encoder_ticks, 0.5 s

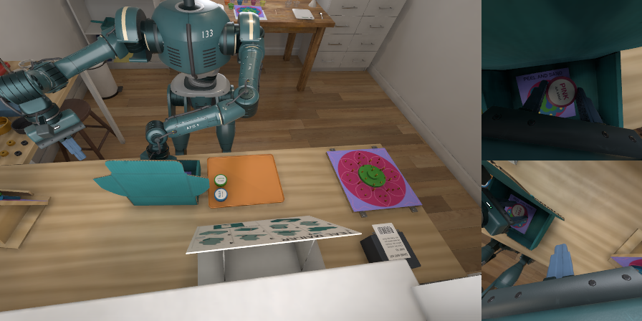R joints 69 53 -46 93 81 -103 -11, 515 -309 250, 17 17 -97, 69 -72 0, 0. L joints 78 -4 -93 68 66 -73 55, 511 -119 79, 27 -12 -95, -37 -93 1, 52. Torso joints 361. Base. Camera 929 102 774, -59 9 -80, 7 100 6
2836,2655,1523,3102,2969,875,1922,0,2940,1998,990,2824,2802,1218,2671,52,361,0,0,2048

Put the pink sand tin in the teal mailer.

2835,2655,1524,3102,2969,876,1922,0,2881,1982,963,2771,2758,1273,2655,46,361,0,0,2048
